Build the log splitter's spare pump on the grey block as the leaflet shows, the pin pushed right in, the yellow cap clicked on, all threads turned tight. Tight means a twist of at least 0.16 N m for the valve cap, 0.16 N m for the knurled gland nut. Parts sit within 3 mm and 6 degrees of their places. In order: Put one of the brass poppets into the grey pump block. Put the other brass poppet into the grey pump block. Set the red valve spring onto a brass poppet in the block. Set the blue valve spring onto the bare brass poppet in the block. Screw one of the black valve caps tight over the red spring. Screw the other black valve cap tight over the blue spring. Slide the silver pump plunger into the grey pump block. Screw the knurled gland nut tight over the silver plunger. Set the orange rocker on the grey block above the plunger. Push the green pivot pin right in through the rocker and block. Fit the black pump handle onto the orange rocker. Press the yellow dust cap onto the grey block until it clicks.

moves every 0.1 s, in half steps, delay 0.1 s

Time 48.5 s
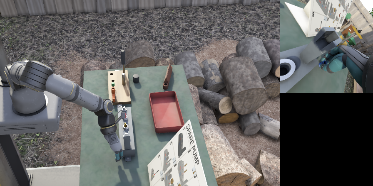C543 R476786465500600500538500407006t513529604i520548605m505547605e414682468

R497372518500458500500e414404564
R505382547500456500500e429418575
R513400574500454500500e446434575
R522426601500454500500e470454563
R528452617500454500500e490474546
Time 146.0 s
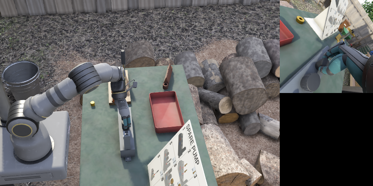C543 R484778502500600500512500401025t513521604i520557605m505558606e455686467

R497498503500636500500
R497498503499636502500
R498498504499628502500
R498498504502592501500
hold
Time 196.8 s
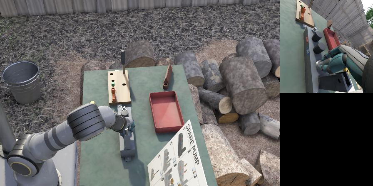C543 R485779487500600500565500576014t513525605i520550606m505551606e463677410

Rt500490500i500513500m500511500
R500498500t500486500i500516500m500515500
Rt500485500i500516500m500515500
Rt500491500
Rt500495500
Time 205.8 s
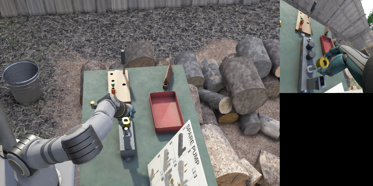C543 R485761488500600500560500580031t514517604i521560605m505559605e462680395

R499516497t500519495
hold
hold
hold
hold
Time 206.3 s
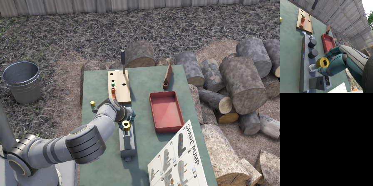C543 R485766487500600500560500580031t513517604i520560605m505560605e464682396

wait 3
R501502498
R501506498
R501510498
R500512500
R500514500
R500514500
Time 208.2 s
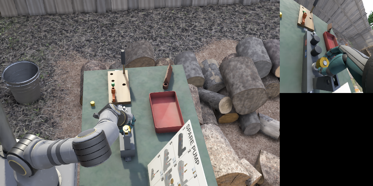C543 R485773487500600500560500580031t513517604i520560605m506560605e467687397

R501512498
R501512498
R501512498
R501514498
R499514497
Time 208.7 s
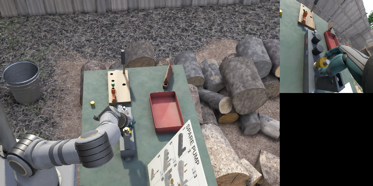C543 R485775487500600500560500580031t512517605i520560605m506560605e469689397

R498514499
R500514500
R500512500
R501512498
R501510498
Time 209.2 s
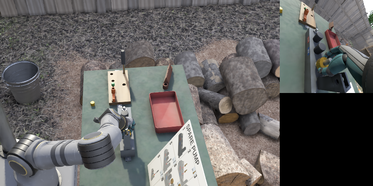C543 R485779487500600500560500580031t512517605i520560605m506560605e470691398

R501508498
R501508498
Re503508499
hold
R501500498
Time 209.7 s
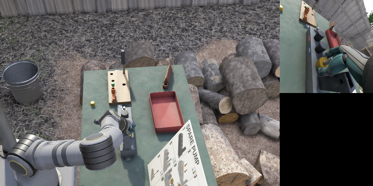C543 R485781487500600500560500580031t513517605i521560605m506560605e471693398

hold
hold
R501500498498508499500
R501502498498522499500
R501502498498556499500e517528522
R501502498500590500500
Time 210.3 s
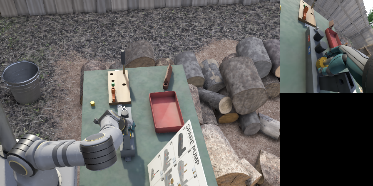C543 R485781488500600500563500577031t512517605i521560605m506560605e471693398

R501502498500614500500t502519495i499492499m499489496e529540571
R499502497498624499500
R499502497498626499500e521540600
R499502497498628499500
R499502497498628499500e507550596
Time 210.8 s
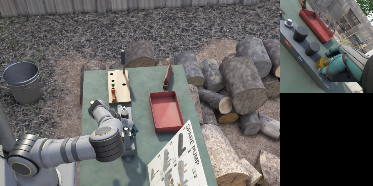C543 R485781488499600500599500514031t512516604i521560605m506559605e476700412

R499502497496622498500
R498502499496588498500e496526566
hold
Rt504520495
hold
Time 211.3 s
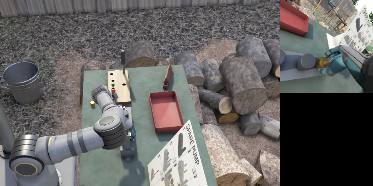C543 R485781488500600500583500445031t512517604i521560605m506559605e476707428

hold
R501498498
hold
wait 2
R500502500500496500500t502517496i498493498m499491497
R500502500502488501500t501507499i499497500m500496499
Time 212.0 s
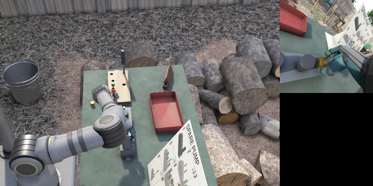C543 R485781487500600500582500443031t513517604i521560605m506559605e476707428

R500502500502454501500t500499500i501500500m501500500
R500502500502416501500i501501500m501501500e502472444
R500502500502386501500t500498500i500502500m500502500
R501502498502372501500t500498500m500502500
R499500497500370500500i500502500e488460395
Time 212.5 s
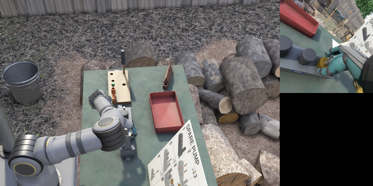C543 R485781488500600500598500478035t513514605i521562605m506562605e477703421

R499498497500368500500
R499498497502368501500i500501500
R501496498502376501500t499501500e471466418
R502496496504412500500t499502500i499500500m500501500
R503496499504452500500
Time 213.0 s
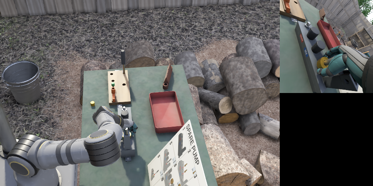C543 R485782488500600499576501565038t513513605i521564606m506563605e473695402

Rt500501500
hold
hold
R501500498500500500500
Ri500494500m500495500
R501500498500502500500
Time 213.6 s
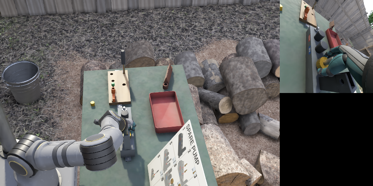C543 R485781488500600500560500580037t513514605i520564606m506564605e471693398

Rm500495500
R500500500500506500500t500508499i499497499m500498499
R499500497500508500500t501515497i499494498m499496498
R499500497500512500500t501521495i499491497m499493497
R501500498500534500500i499491498
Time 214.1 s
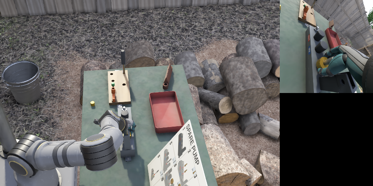C543 R485782488500600500562500578032t513516604i520560605m506561605e471694398

R501500498497568501500i499490498m500491497
R501500498497600501500t502519496e524528562
R501500498498618499500
R501498498498624499500e522540596
R501498498499626497500
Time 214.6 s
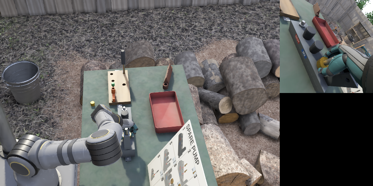C543 R485782488499600500592501540031t512517604i521560605m506560605e475697406

R499500497498626499500e511546598
R499500497498626499500
R499498497498606499500
R498498499498566499500
R498498499498530499500
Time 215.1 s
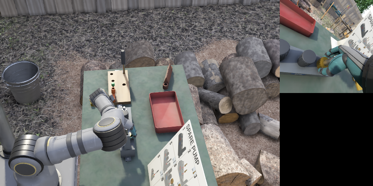C543 R485782488500600501589501454031t512517604i521559605m506560605e477706425

hold
hold
Rt504519495
Rt503514497i499492498m500493498
R501500498500496500500t501505499i499497499m500498499
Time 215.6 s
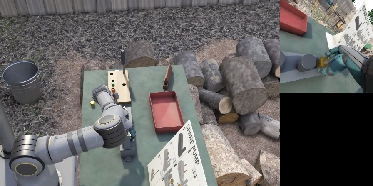C543 R485782488500600500582500443031t512517604i521560605m506561605e476707428

R501500498500488500500t499499500i500501500m500501500
R501500498500452500500t499499500i500501500m500501500
R501500498502414501500t499498500i500502500m500502500
R501500498502386501500
R502498496502374501500e492456406
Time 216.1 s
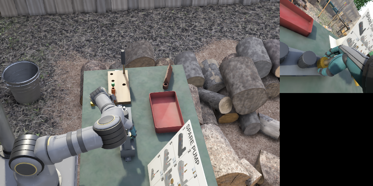C543 R485782488500600500593500462035t512515604i521562605m506563605e476704425

R499498497502370501500
R499498497502370501500m500499500
R499498497502370501500e474466402
R501496498503376499500t500501500i500501500
R503496499503410499500m500501500
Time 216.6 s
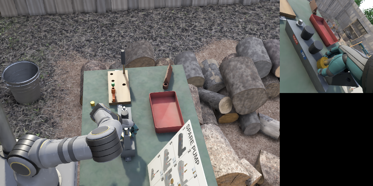C543 R485782488500600499586501550037t512514604i521563605m506563605e474695405

R503496499t501501500
hold
R503498499502496501500
hold
hold
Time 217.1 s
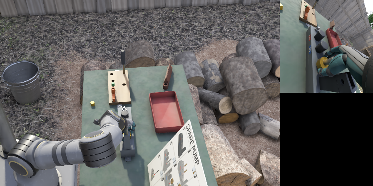C543 R485782488500600500560500580037t512514604i521564605m506564605e471692399

hold
R500500500500502500500i499495500m500495500
R500500500500504500500
Ri500495500
R499500497500506500500t500505500i500499500m500499500
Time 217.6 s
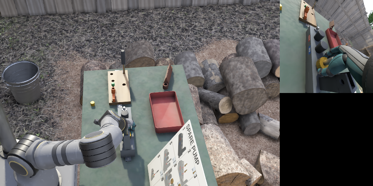C543 R485781488500600500561500579034t513514604i520561605m506561605e471692399

R499500497500510500500t501513498i500496499m499497499
R499500497500520500500t502520496i499493498m499493498
R501500498499550502500t502519495i499491498m499491497e515522517
R501500498499586502500t502519496i498489498m500490497
R500500500498612499500m500490497e529538571
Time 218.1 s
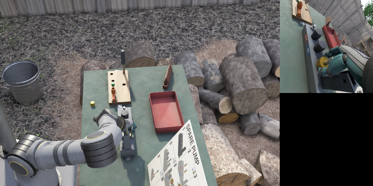C543 R485782487500600500574500567031t512517604i521560605m505561605e472693400

R500500500498622499500t502519495
R501500498498626499500
R499500497498626499500e512540601
R499500497498626499500
R498500499496620498500e503550586
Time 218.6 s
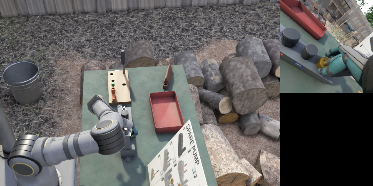C543 R485781488500600501599501486031t512517604i520559605m505560605e476700417

R498500499498586499500
R498500499498546499500
hold
R499500497500504500500
hold
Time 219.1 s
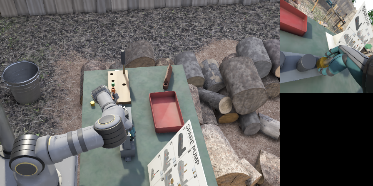C543 R485782488500600500582500443030t512517604i520560606m505560605e476707428

hold
R500500500500496500500t501510498i499495499m500495499
R500500500500488500500t499500500i500499500m500499500
R501500498500452500500t500499500i500501500m500501500
R501500498502414501500t500499500i500501500m500501500
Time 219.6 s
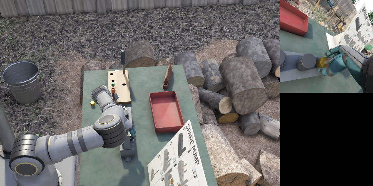C543 R485782488501600500584499446033t512516604i520561606m505561605e476707428

R501500498502386501500t500498500i500502500m500502500e499458415
R501500498502374501500
R499498497502370501500e487466397
R499498497502370501500i500502500
R499498497502370501500e475468400
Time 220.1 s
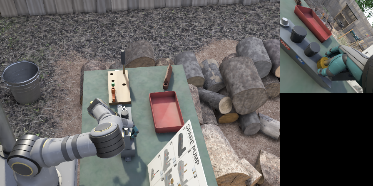C543 R485782488500600500597500524037t512513604i520563606m505563606e476699413

R501496498503376499500t500501500
R503496499503410499500
Ri500499500m501500500
hold
hold
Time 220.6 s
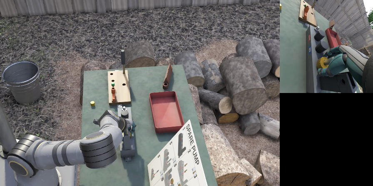C543 R485782488500600500561500579037t512514604i520564606m505563606e471692399

hold
hold
Rt501505500i500494500m500494500
R501500498500502500500
R501500498500504500500t500501500i500498500m500499500
R501500498500506500500t501508499i499496499m500498499
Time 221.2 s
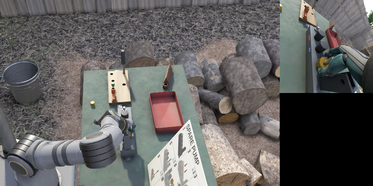C543 R485782488500600500561500579033t513515605i521561606m506561606e471692399

R499500497500510500500t501515497i499493498m500494497e504510500
R501500498500520500500t502520495i498490497m499491496e506514500
R501500498499550502500m499492497
R500500500499586502500t502520495i498488497m499490497e522528546
R500498500498612499500
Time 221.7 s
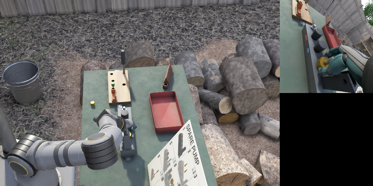C543 R485782487499600500574500567031t512517604i520561605m505560605e472694400

R501498498498622499500e525538589
R501498498499626497500
R499500497498626499500
R499498497496626498500e506546598
R498498499496620498500
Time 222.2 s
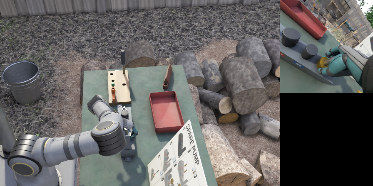C543 R485782488499600501599501486030t512517604i520560605m505559605e476701417

R498498499496586498500
R498498499498546499500
hold
hold
hold
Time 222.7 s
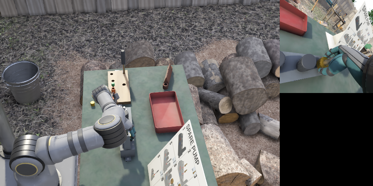C543 R485782488500600500582500443030t511517604i520560605m505560605e476707428

R499500497500496500500t502515496i499492498m500493498
R499500497500486500500t501505499i500497499m500498499
R501500498502452501500t500499500i500501500m500501500
R501498498502414501500t499499500m500501500e503472442
R501498498502386501500t499498500i500501500m500502500
R501498498502374501500t499498500i500502500
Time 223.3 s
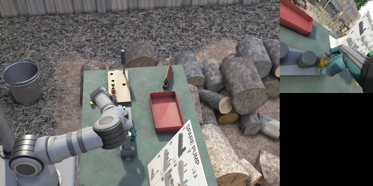C543 R485782488500600500592500462034t512515604i520562605m504561605e477705424

R501500498502370501500e487460397
R499500497502368501500
R499498497503368499500e474468396
R499496497503376499500
R501496498503410499500t501501500
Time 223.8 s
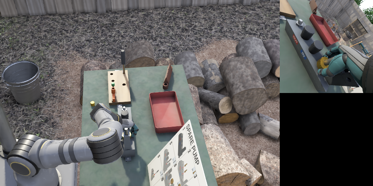C543 R485782488500600499587501550037t511513604i520564605m504563605e474697405

hold
hold
R503498499502496501500m501501500
hold
hold
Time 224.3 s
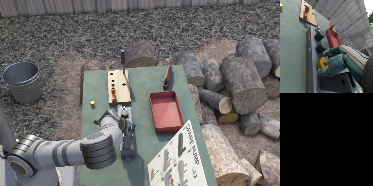C543 R485782488500600500560500580037t512514604i520564605m505563605e471693399

hold
R500500500t501505500i500495500m500495500
R500500500500502500500
R500500500500504500500t501500500i500495500m500495500
R500500500500506500500t501505499i499499499m500499499
